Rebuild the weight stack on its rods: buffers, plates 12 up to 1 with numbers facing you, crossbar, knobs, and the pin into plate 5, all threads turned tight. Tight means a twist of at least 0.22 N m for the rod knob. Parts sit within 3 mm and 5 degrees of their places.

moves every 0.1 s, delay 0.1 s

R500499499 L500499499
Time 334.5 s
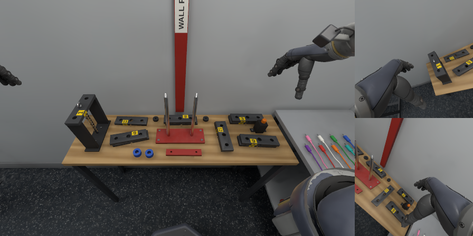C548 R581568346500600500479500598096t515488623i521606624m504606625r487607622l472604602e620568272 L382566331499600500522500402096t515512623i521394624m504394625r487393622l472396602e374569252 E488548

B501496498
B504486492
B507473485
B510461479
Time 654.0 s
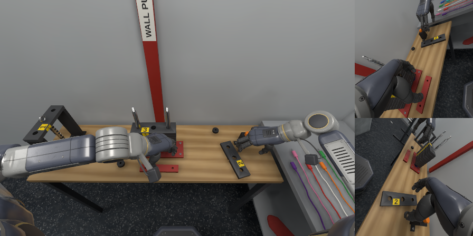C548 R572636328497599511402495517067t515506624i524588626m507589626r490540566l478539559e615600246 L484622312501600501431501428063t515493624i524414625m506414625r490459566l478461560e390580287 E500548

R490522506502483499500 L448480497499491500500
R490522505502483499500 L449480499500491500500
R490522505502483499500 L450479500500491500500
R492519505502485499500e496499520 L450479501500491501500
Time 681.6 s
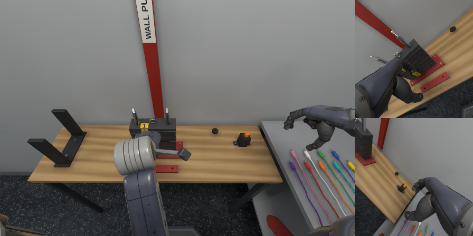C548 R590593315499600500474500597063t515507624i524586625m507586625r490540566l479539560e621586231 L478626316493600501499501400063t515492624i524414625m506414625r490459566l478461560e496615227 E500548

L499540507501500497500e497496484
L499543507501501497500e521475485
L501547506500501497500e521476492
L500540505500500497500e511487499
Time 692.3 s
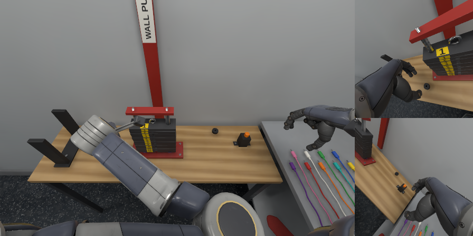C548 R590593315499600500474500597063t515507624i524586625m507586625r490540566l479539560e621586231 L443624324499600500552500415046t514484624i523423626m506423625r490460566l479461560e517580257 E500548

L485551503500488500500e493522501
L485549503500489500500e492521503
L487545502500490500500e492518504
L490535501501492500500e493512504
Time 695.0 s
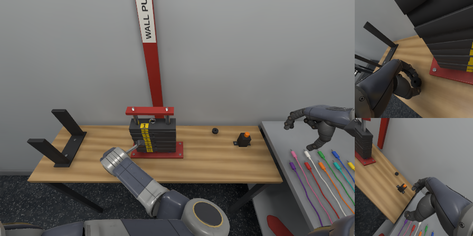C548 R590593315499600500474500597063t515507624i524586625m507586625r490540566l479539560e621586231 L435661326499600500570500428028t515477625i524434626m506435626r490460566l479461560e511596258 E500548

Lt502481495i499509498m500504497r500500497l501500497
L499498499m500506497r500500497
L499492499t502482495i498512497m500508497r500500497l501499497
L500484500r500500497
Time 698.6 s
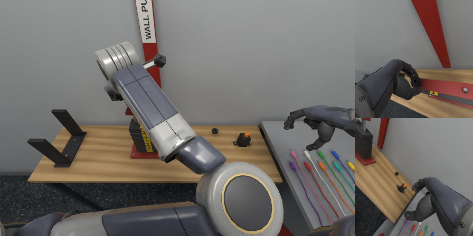C548 R590593315499600500474500597063t515507624i524586625m507586625r490540566l479539560e621586231 L460589345503600502556500417024t515474624i524434626m507435625r490457556l478458551e518559264 E500548

L499502499500515500500t504468488i497518493m499513494
L498502498500524500500m499513495e496493510
L498502498500533500500t504467487i497519493e493491518
L498502499500539500500e488491528
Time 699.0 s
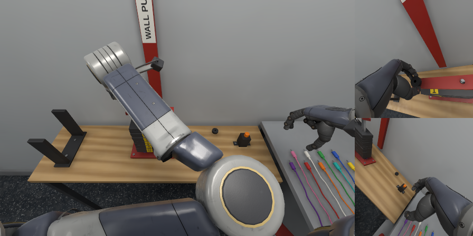C548 R590593315499600500474500597063t515507624i524586625m507586625r490540566l479539560e621586231 L460589345503600501531500405023t516474624i524434626m506436624r490457556l478458551e516555268 E500548

L498502499500542500500
L498502500500543500500e478486538
L498502500500540500500t502468487
L498501499500525500500
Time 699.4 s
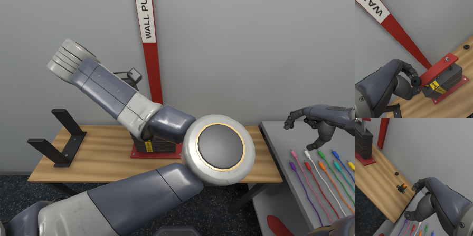C548 R590593315499600500474499597063t515507624i524586625m507586625r490540566l479539560e621586231 L460589345503600499470500405023t516474624i524434626m506436624r490457556l478458551e508550283 E500548

L499501498
Lt503469489
hold
L499499498500500499500t503477493i498514496m500510496
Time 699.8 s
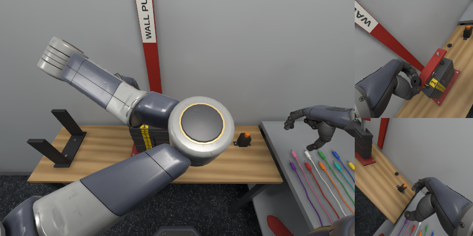C548 R591593315499600500474500597063t515507624i524586625m507586625r490540566l479539560e621586230 L460590345503600498456500410023t515473624i524434626m506435625r490457556l478458551e507549285 E500548

Lt501492498i499505499m500503499
Lt500501500i500499500m500499500
Lt500502500i500498500m500498500
Lt500503500i500497500m500497500
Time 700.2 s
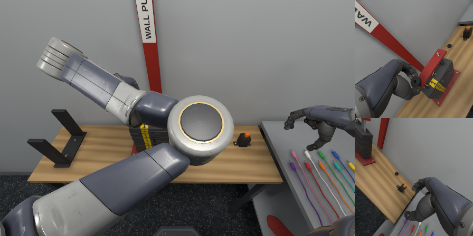C548 R590593315499600500474500597063t515507624i524586625m507586625r490540566l479539560e621586231 L460589345503600498456500410026t515475624i524433626m506434625r490457556l478458551e507549285 E500548

Lt501503500i500496500m500497500
Lt501509500i500491500m500489500r500502504l501502502
Lt500507500i500492499l500501503
Lm501495500r500502507l500502506
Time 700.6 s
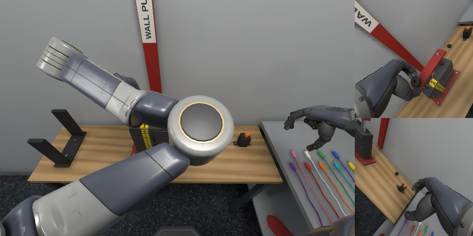C548 R590593315499600500474500597063t515507624i524586625m507586625r490540566l479539560e621586231 L460589345503600498456500410041t515482624i524425626m506425625r490458558l479459552e507549285 E500548

Lt500501500i499499500
L499500500r500500504l500500502
L503501507501500502500r500500502l501500502
L506502514502500504500r500500502
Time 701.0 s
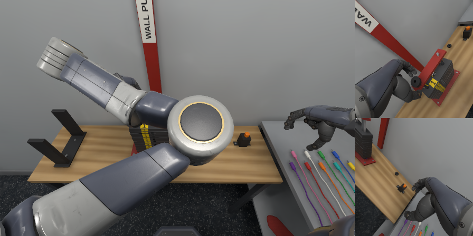C548 R590593315499600500474500597063t515507624i524586625m507586625r490540566l479539560e621586231 L460590346503600499457500410046t515484624i523422626m507423625r490460564l478460557e507550285 E500548

L502501513r500500502
L496500510t500496500l500500501
L494500512t499491500
L497500513t499489500
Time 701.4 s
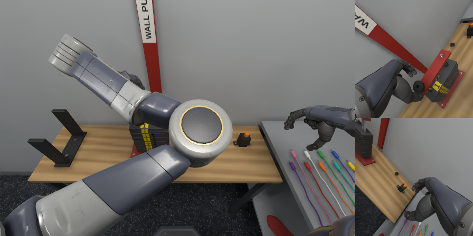C548 R590593315499600500474499597063t515507624i524586625m507586625r490540566l479539560e621586231 L460590351499600500456499410054t516492625i523423626m507423625r490460566l479461559e506551288 E500548

L502500512t500487500
L507500509t502486499
L511499506t505487499
L513499502
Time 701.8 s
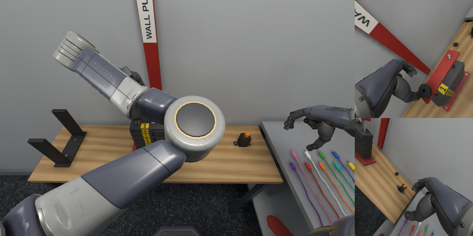C548 R591593315499600500474500597063t515507624i524586625m507586625r490540566l479539560e622586231 L461590356499600500456500410045t510483624i523423626m507423625r490460566l478461559e506552288 E500548

L513500497t508495500
L511500493t508500500
L508500490t507504501
L504501488t505507501
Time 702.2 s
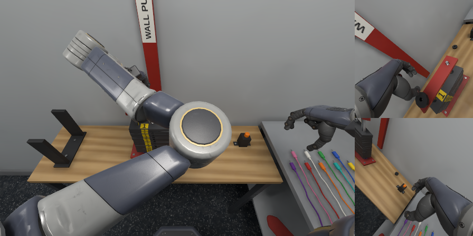C548 R591593315499600500474500597063t515507624i524586625m507586625r490540566l479539560e621586230 L466590355499600500456500410035t516473623i523423626m507423625r490460566l478461559e508553284 E500548

L500500487t502509501
L496500488t499510501e503497495
L491500489t497511501
L488501491t495511501
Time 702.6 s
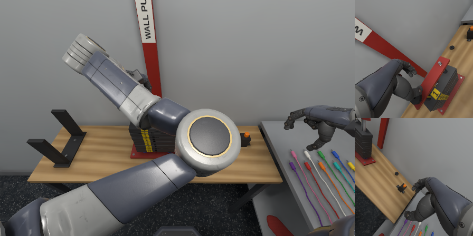C548 R590593315499600500474500597063t515507624i524586625m507586625r490540566l479539560e621586231 L467590351500600500456500410040t522478624i523423626m507423625r490460566l478461559e509552282 E500548

L485501495t493510501
L484500499t491508500
L485500504t489504500
L488500508t490499499
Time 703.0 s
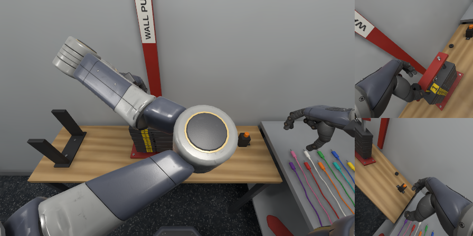C548 R590593315499600500474499597063t515507624i524586625m507586625r490540566l479539560e621586231 L462590349500600500457500410051t521489625i523423626m507423625r490460566l478461559e508552284 E500548

L493500511t492495500
L498499512t495493500
L502499511t498491500
L505500509t501490500
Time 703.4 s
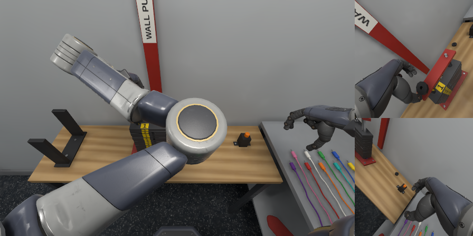C548 R591593315499600500474500597063t515507624i524586625m507586625r490540566l479539560e621586231 L460590354500600500457500410053t509492624i523423626m507423625r490460566l478461559e505552288 E500548

L509500506t503489500
L511499502t505490500e504497494
L513499498t508492500
L512500494t510496500
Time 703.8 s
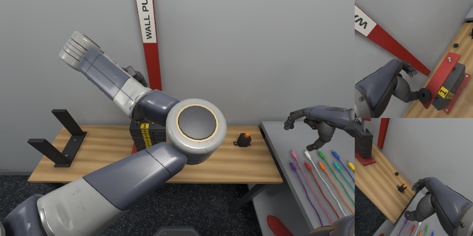C548 R591593315499600500474500597063t515507624i524586625m507586625r490540566l479539560e621586230 L464590356499600500456500410042t507480624i523423626m507423625r490460566l478461559e507552286 E500548

L509500489t510501500
L505501487t509505501
L500501486t507508501
L496501486t504510501
